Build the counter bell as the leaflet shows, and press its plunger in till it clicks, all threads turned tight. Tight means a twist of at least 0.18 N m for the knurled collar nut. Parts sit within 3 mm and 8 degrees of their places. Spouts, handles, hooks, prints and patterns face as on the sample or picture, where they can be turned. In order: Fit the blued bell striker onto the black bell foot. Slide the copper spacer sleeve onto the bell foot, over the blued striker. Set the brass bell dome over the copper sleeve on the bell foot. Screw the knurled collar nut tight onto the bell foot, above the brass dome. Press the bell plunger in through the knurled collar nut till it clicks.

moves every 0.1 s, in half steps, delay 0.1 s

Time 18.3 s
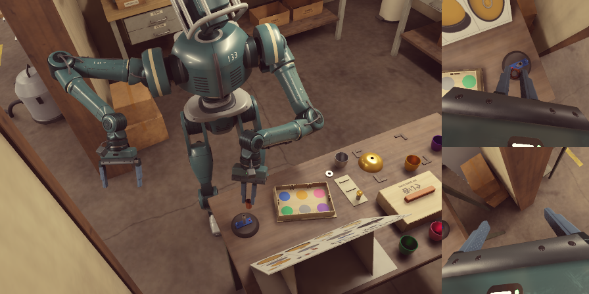C548 R391740427497582443400500505110e343670509 L493758415487587452403500526020e556739486

L492502499
hold
hold
L498504484
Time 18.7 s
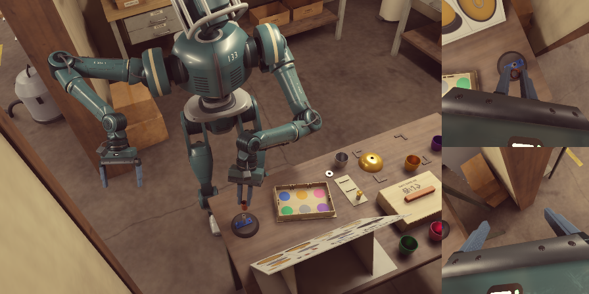C548 R391740427497582443400500505110e343670509 L491759414486587452404500528020e553739485

L493508469
L491510471
L495510483
L499512494
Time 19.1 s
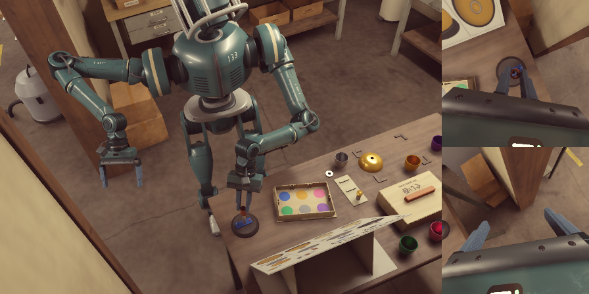C548 R391740427497582443400500505110e343670509 L489760409486587452404500528020e551738483

L500514500
L500514500
L500512500
hold
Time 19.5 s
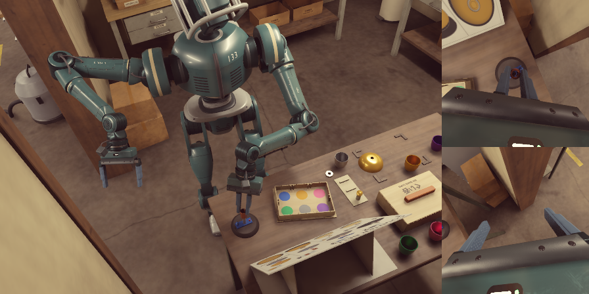C548 R391740427497582443400500505110e343670509 L489763409486587452404500528020e551739484

hold
L500500500
hold
L500502500
L500516500
L500532500
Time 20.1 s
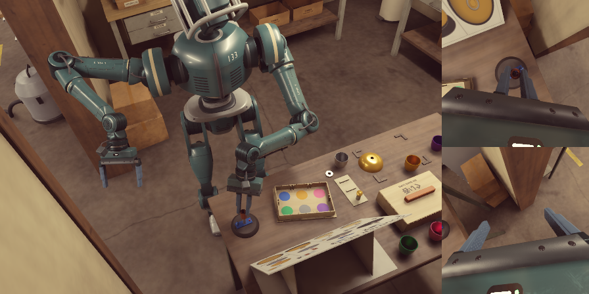C548 R391740427497582443400500505110e343670509 L489764409486587452404500528020e551740484

L500542502
L500544502
L500534500
L500522500
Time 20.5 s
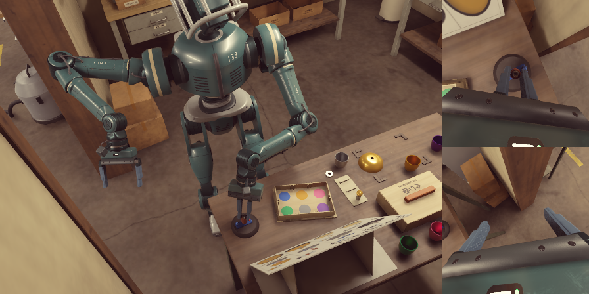C548 R391740427497582443400500505110e343670509 L489772409486587452404500528020e551742486

L500510502
L500510502
L500510502502500500500
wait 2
L500506502
